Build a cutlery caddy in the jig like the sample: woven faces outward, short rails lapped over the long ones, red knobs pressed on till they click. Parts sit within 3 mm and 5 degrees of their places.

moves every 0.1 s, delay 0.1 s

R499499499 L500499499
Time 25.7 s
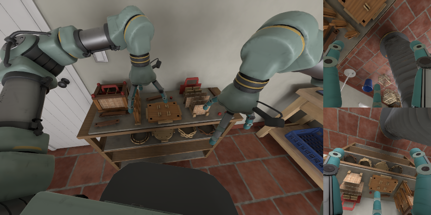C545 R551573303500600500401500513142t500418647i571541647m429541647e616535291 L483573334500600500599500487142t500582647i571459647m429459647e415527322

R499502499 L500502499
R499509499e500510500 L500509499e501510501
R500518498e500520500 L499518498e501520501
R500527498e500528500 L499527498e500528501
R500528499e500530500 L499528499e500530501
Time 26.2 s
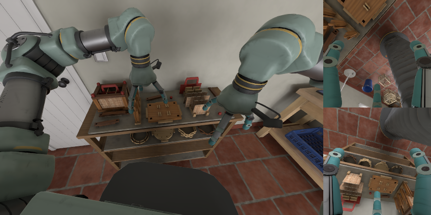C545 R550574303500600500401500513142t500418647i571541647m429541647e616535291 L483574335500600500599500487142t500582647i571459647m429459647e416528322

R499525499e500526500 L500525499e501527500
R499518499e499521500 L500518499e502521500
hold
hold
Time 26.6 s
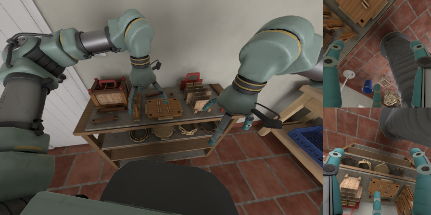C545 R550574303500600500401500513142t500418647i571541647m429541647e616535291 L483574334500600500599500487142t500582647i571459647m429459647e415528322

hold
hold
hold
hold
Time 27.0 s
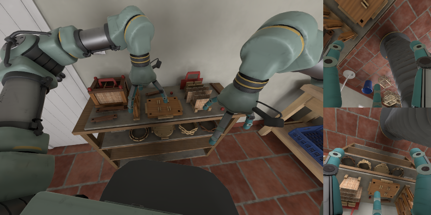C545 R550574303500600500401500513142t500418647i571541647m429541647e616535291 L483573335500600500599500487142t500582647i571459647m429459647e416527322

R500499499 B501500501
B507498505
B516495510
B525491517
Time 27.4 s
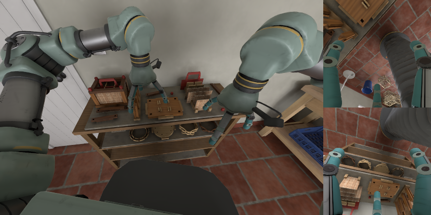C545 R551573304500600500401500513142t500418647i571541647m429541647e616535291 L484573335500600500599500487142t500582647i571459647m429459647e416528323

B534489523
B541487528
B547485531
B550484534
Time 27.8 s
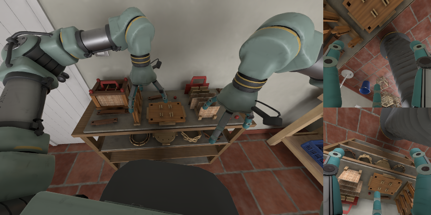C545 R551574304500600500401500514142t500418647i571541647m429541647e616535288 L484574335500600500599500487142t500582647i571459647m429459647e416528322

B552484535
B552485535
B550485534
B546486531
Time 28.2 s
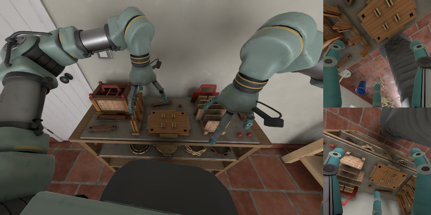C545 R550574303500600500401500513142t500418647i571541647m429541647e615535287 L483573335500600500599500487142t500582647i571459647m429459647e415527321

B540487527
B532490522
B524492517
B515495510
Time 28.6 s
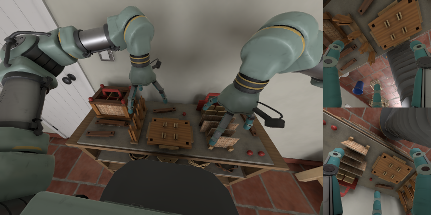C546 R550574303500600499401500513142t500418647i571541647m429541647e615535287 L483573334500600500599500487142t500582647i571459647m429459647e415527320

hold
hold
hold
hold
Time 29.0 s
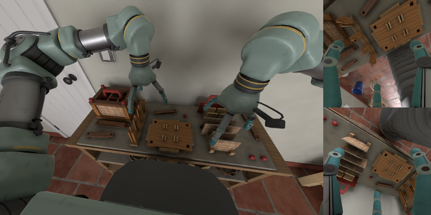C545 R550573303500600500401500513142t500418647i571541647m429541647e616535290 L483573334500600500599500487142t500582647i571459647m429459647e415527322

hold
hold
hold
hold
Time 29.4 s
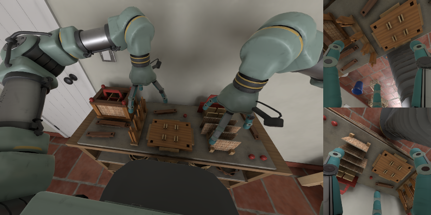C545 R551574304500600500401500513142t500418647i571541647m429541647e616535290 L483573335500600500599500487142t500582647i571459647m429459647e416527322

L499498497
hold
hold
hold
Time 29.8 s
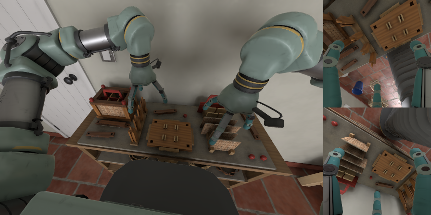C545 R551574303500600500401500513142t500418647i571541647m429541647e616535291 L483573334500600500599500487142t500582647i571459647m429459647e416527322

R506499499t500502500i499499500m501499500 L498501498t500498500i498501500m502501500
R514499499t500510500i492495500m508495500 L497502497t500490500i491505500m509505500
R529499498t500512500i490494500m510494500 L496503495t500488500i490506500m510506500
R542500498t500511500i491495500m509495500 L496503495t500489500i490506500m510506500
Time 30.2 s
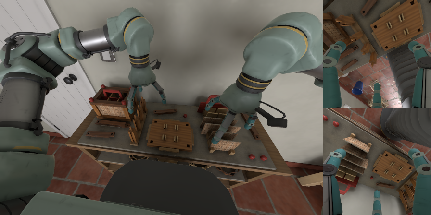C545 R553574303500600500401500513136t500424647i566538647m434538647e618535289 L483574334500600500599500487136t500576647i566462647m434462647e415528322

R554500498t500507499i491495499m509495499 L496505494t500492500i491505500m509505500
R560500498t500506500i491495500m509495500 L495506494t500494500i490506500m510506500
R563500498t500505500i491495500m509495500 L493509493t500495500i490506500m510506500
R563500499t500506500i490494500m510494500 L490511492t500495500i490506500m510505500
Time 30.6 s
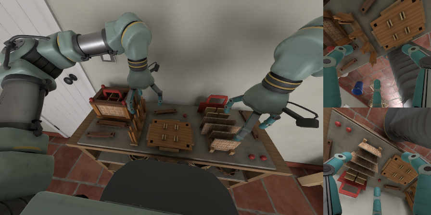C545 R571574303499600500401499513112t500435647i555531647m445531647e629535275 L481576333500600500599500487110t500565647i554469647m446469647e413529322

R562499499t500507500i490494500m510494500 L488513490t500494500i490506500m510506500
R560500499t500508500i490494500m510494500 L487514490t500492500i490506500m510506500
R554500499t500508500i490494500m510494500 L487514490t500491500i490506500m510506500
R546500499t500508500i490494500m510494500 L487514489t500491500i490506500m510506500
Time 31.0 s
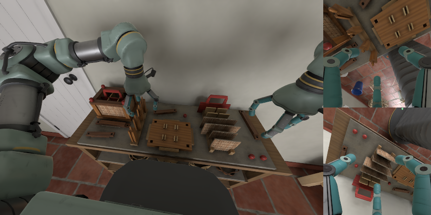C545 R592574303499600500401499513089t500443647i543525647m457525647e639537257 L478581330500600500599500487087t500557647i542476647m458476647e409533321

R533499499t500508500i490494500m510494500 L487515489t500491500i489506500m510506500
R521498499t500508500i489494500m511494500 L486516489t500492500i489506500m511506500
R510499499t500511500i489494500m511494500 L485516489t500489500i494503500m509505500
Rt500512500i489494500m511494500 L485516488t500488500i495503500m505503500
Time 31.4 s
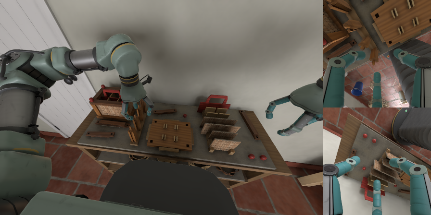C545 R604575303499600500401499513064t500453647i532518647m468518647e641538249 L473586327500600500599500487062t500547647i530483647m469482647e405536320

Rt500512500i489494500m511494500 L486516489t500488500i497502500m503502500
R499498499t500512500i495497500m505497500 L487517489t500497499i498501499m502501499
Rt500512500i495497500m505497500 L488518490t500492497i487508495m513507495
Rt500513500i497498500m503498500 L488518490500499500500t500496500i499501500m501500500
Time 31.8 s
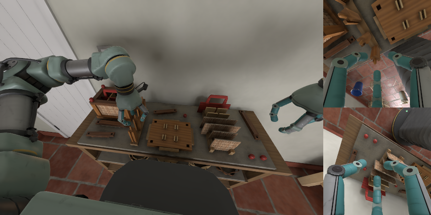C545 R605575303500600500401500513039t500468647i521512647m479512647e642538248 L469592323500600500599500487049t500536647i527485646m474485647e400541318

Rt500503499i493496498m507496498 L489518490t500493499i493504498m506504498
Rt500512495i481489491m519489491 L489518491t500486496i486508494m514508494
Rt500504499i496498498m504498498 L492519493t500499500i501499500m499500500
Rt500512496i490494494m510494494 L494519495t500503502i507495503m493496503
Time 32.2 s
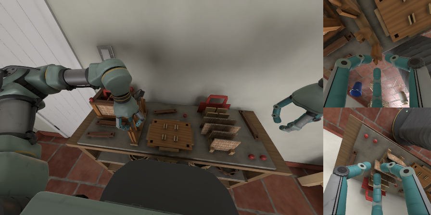C545 R605575303500600500401500513014t500479644i510506643m490506643e642538248 L466599320500600500599500488023t500524644i515492642m485491643e396545316

Rt500498502i510506504m490506504 L496519496t500507503
Rt500497502 L497519497i507496502
L498519497
L498518498
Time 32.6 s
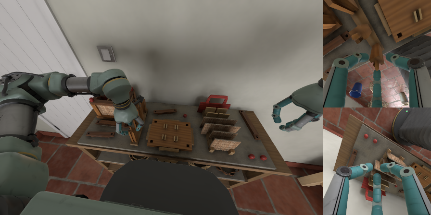C545 R605575304500600500401500513021t500480646i516509645m484509645e642538248 L464606319500600500599500488042t500530646i525485647m475486647e395549315

L498516498
L499515499
L499514499
L499514499
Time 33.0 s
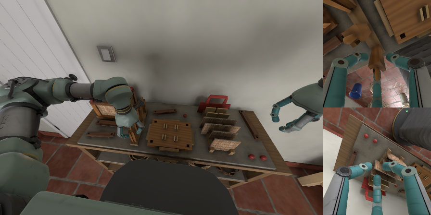C545 R605575304500600500401500513026t500479646i518510646m482510646e642538248 L464612319500600500599500488043t500530647i526485646m475485647e394553315

L499512499
L499509499
L499507499
L499505499
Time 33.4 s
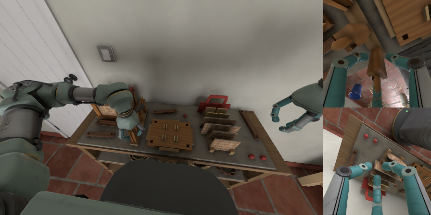C545 R605575304500600500401500513026t500479646i518510646m482510646e642538248 L464616319500600500599500488043t500530647i526485646m475485647e394556315

L500505499
L500504499
hold
hold
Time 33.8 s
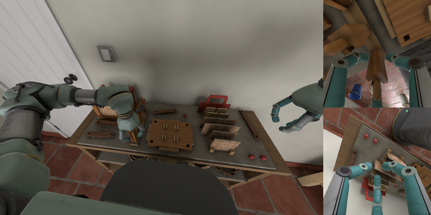C545 R605575304500600500401500513026t500479646i518510646m482510646e642538248 L464618319500600500599500488043t500530647i526485646m475485647e394557315

hold
L499499499
hold
R498498498
R498497498 L498498498
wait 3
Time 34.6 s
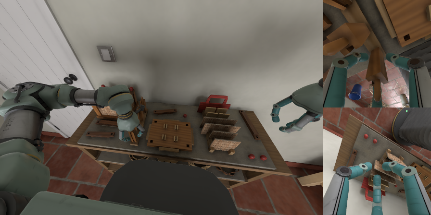C545 R604574303500600500401500513026t500479646i518510646m482510646e642538248 L464618319500600500599500488043t500530647i526485646m475485647e394557314

hold
Lt500495500i496502500m505503500
hold
Lt500495500i496502500m505503500
Lt500495500i496502500m505503499
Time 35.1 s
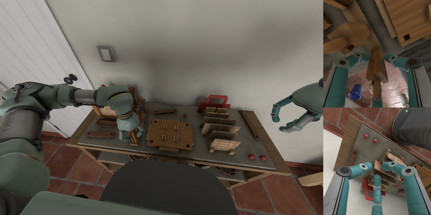C545 R604574303500600500401500513026t500479646i518510646m482510646e642538248 L464618319500600500599500488036t500526647i523487646m478488647e394557314

Lt500495500i496502500m505503500
Lt500495500i496502500m505503500
Lt500495500i501500500m501500500
Lt500498499i497502499m504502498
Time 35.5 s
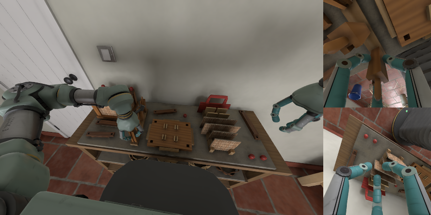C545 R604574303500600500401500513026t500479646i518510646m482510646e642538248 L464618319500600500599500488028t500521647i521488647m481490648e394557314

Lt500495497i491505496m509505495
Lt500492496i485508493m515508493
Lt500491496i484508493m515507493
Li485507493
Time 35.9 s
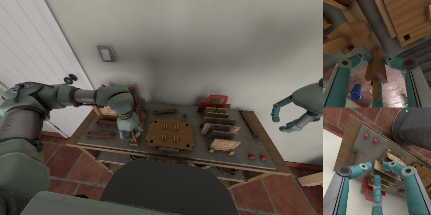C545 R604574303500600500401500513026t500479646i518510646m482510646e642538248 L464618319500600500599500488025t500519646i520489646m483491646e394557314

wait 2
L499492499
L500483500
L503467501
L510456502
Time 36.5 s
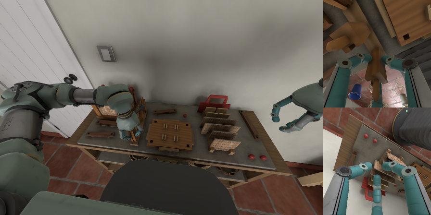C545 R604574303500600500401500513026t500479646i518510646m482510646e642538248 L464616319500600500599500488024t500519646i520490646m483491646e394556314

L525455507
L541462511500500501500
L555475516i485505494m515505493
L563486518500500502500
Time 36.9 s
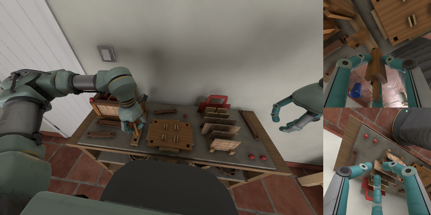C545 R605574303500600500401500513026t500479646i518510646m482510646e642538248 L471602321500600500599500488024t500519646i520490646m483491646e401548319

L565496519e569497525
L565502519501500501500e570503521
L565504519
L565504519501501500500
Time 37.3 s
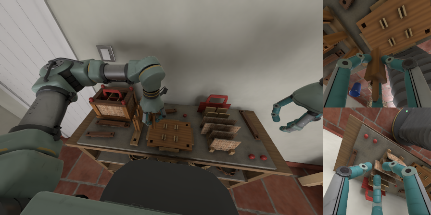C545 R604574303500600500401500513026t500479646i518510646m482510646e641538248 L492599328497600500599502488024t500518645i520489646m483491646e424544328

L565506519
L565507519501500501500t500493497i484506493m516504493
L565506520
L562509519501500501500
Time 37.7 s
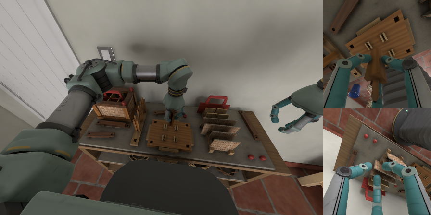C545 R604575303500600500401500513026t500479646i518510646m482510646e642538248 L515603335497600500599503487024t500518645i520489646m483491646e447546331

L553515516
L542521512
L525522507
L511518504
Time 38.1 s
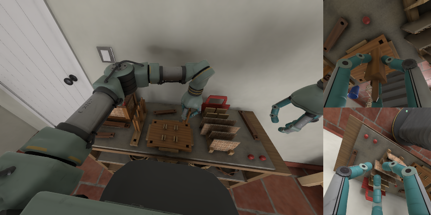C545 R604575303500600500401500513026t500479646i518510646m482510646e641538248 L534608341495600500599505487024t500518645i520489646m483491646e467548329

L501511501e507514499
Le503510500
hold
L499498498
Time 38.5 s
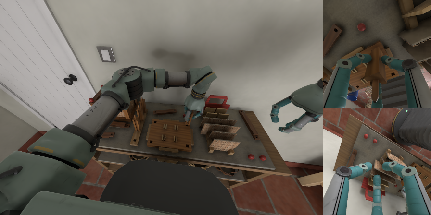C545 R604575303500600500401500513026t500479646i518510646m482510646e641538248 L538612342495600500599505487024t500518645i520489646m483491646e471551328

hold
Lt500494497i484505493
hold
L499499499
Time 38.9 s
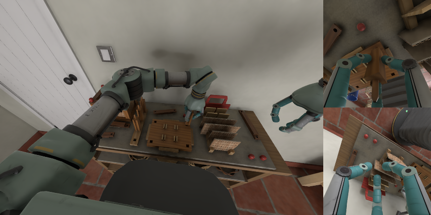C545 R604574303500600500401500513026t500479646i518510646m482510646e641538248 L538612342496600501599504487024t500518645i520489646m483491646e471551328

L499500499500499500500
L499502499
L499504498
L499505498
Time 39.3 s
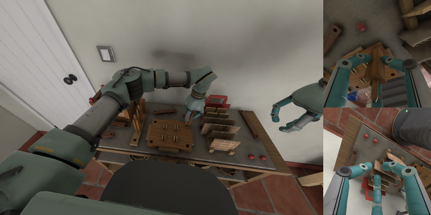C545 R604574303500600500401500513026t500479646i518510646m482510646e641538248 L538613342496600500599504488024t500518645i520489646m483491646e471552328

L499505498
L499505499
L499505499t500495498i484504493m516503493
L499506499
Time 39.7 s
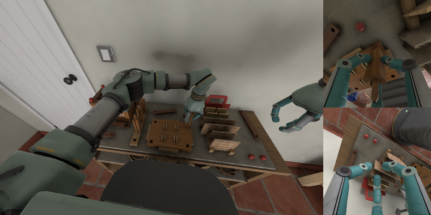C545 R604574303500600500401500513026t500479646i518510646m482510646e641538248 L538615342495600500599505488024t500518645i520489646m483491646e471553328

L499506499
L499505499
hold
hold
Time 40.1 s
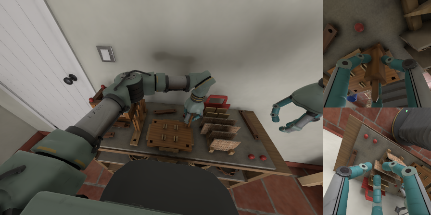C545 R604574303500600500401500513026t500479646i518510646m482510646e641538248 L538617342495600500599505488024t500518645i520488646m483490646e471555328

hold
Lt500498499i491502497m508502497
Lt500501500i499500500m500501500
Lt500502500i501499500m499499500
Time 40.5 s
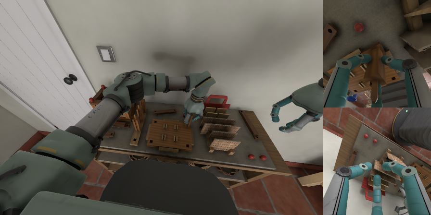C545 R604574303500600500401500513026t500479646i518510646m482510646e641538248 L538617342495600500599505488025t500518645i520488646m483490646e471555328

Lt500503500i502499500m498499500
Lt500504500i503498500m497498500
Lt500508501i506497500m493496500
Lt500508501
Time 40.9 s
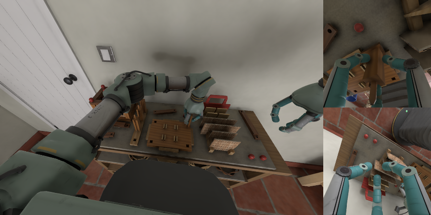C545 R604574303500600500401500513026t500479646i518510646m482510646e641538248 L538618342495600500599505488032t500522645i522486647m480488647e471555328

Li503499500
L498498499t500504501
hold
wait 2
L499491499
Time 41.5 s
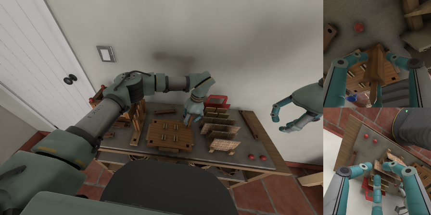C545 R604574303500600500401500513026t500479646i518510646m482510646e641538248 L538617342495600500599505488044t500530647i526485647m474485647e471555328

L499482499
L499466499
L498453499
L494444498
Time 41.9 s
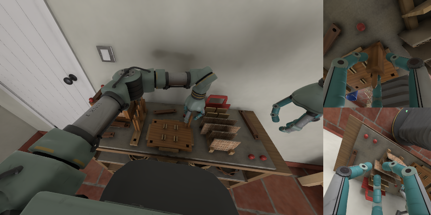C545 R604574303500600500401500513026t500479646i518510646m482510646e641538248 L538611342495600501599505488044t500530647i526485647m474485647e471552328

L487444498
L471453496
L454465496500500499500
L440480495e441493508
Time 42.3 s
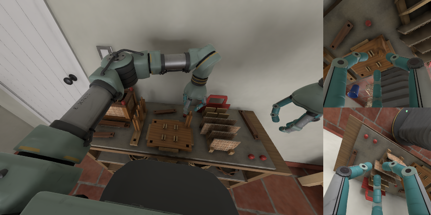C545 R604574303500600500401500513026t500479646i518510646m482510646e641538248 L532593342496600501599504488044t500530647i526485647m474485647e467539328

L433491494
L430500493499500499500
L430504493
L430505493499500499500
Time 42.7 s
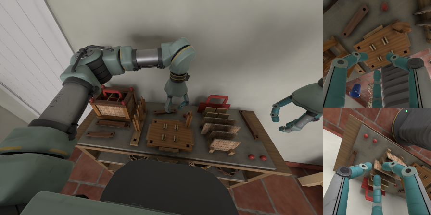C545 R604574303500600500401500513026t500479646i518510646m482510646e641538248 L511590340497600501599503488044t500530647i526485647m474485647e446537330

L431506494
L430506494500500499500
L431508494e434511481
L433513494500500499500
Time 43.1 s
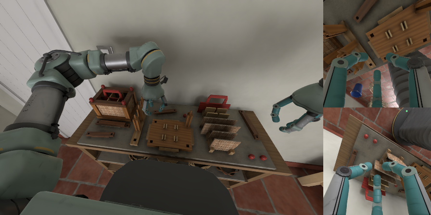C545 R604574303500600500401500513026t500479646i518510646m482510646e641538248 L487593338499600501599501488044t500530647i526485647m474485647e422539327

L439520494
L453532495
L470541496
L486547498499500500500
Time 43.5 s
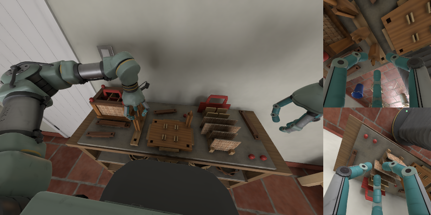C545 R605574303500600500401500513026t500479646i518510646m482510646e642538248 L468601337500600501599500488044t500530647i526485647m474485647e402544319

L495546499
L499536499
L499525499
L499512499
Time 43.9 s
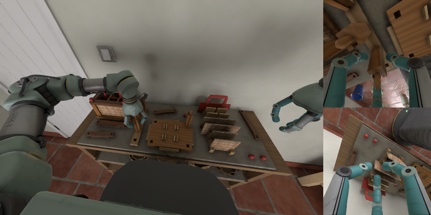C545 R604574303500600500401500513026t500479646i518510646m482510646e642538248 L466616336500600499599500488044t500530647i526485647m474485647e399554318

hold
hold
hold
Lt500495500i496502500m504502500
Li496503500m505503500
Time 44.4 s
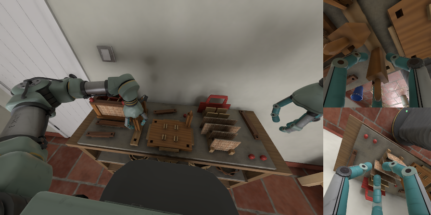C545 R604574303500600500401500513026t500479646i518510646m482510646e642538248 L466618336500600500599500488044t500530647i526485647m474485647e399556318

Lt500494500i496503500
Lt500494500i496503500m505503500
Lt500495500i496502500m505503500
Lt500495500i495502500m505503500
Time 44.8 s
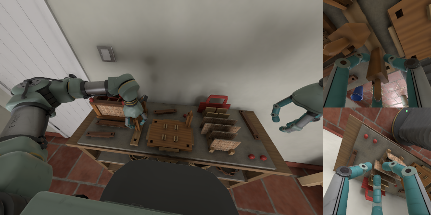C545 R604574303500600500401500513026t500479646i518510646m482510646e642538248 L466618336500600500599500488033t500523647i522488647m479488647e399556318

Lt500494500i495502500m503501500
Lt500497498i496502498m505502497
Lt500493496i491505495m510506494
Lt500491494i486508492m515509491
